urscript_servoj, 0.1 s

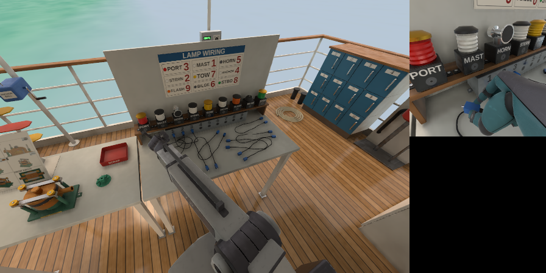R joints -12 81 93 -35 -39 101, 778 111 121, 52 36 -78, 57 -82 -1, 0, tips 15 37 121, 16 61 122, 7 33 70, -8 29 64, -17 31 57. Torso joints 674. Base. Camera 27 136 836, 64 -31 -71, -44 -90 0
servoj([-0.2172, 1.4206, 0.093, -0.6136, -0.6816, 1.7587])
rq_move(255)
set_thumb([0.015, 0.037, 0.121])
set_index([0.016, 0.061, 0.122])
set_middle([0.007, 0.033, 0.070])
set_ring([-0.008, 0.029, 0.064])
set_little([-0.017, 0.031, 0.057])
set_torso([0.674])
set_base([0.000, 0.000, 0.0000])

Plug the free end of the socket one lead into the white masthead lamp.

servoj([-0.2732, 1.4539, 0.112, -0.8245, -0.9548, 2.1135])
set_thumb([0.021, 0.072, 0.100])
set_index([0.024, 0.024, 0.103])
set_middle([0.007, 0.032, 0.070])
set_base([0.000, 0.000, -0.0001])
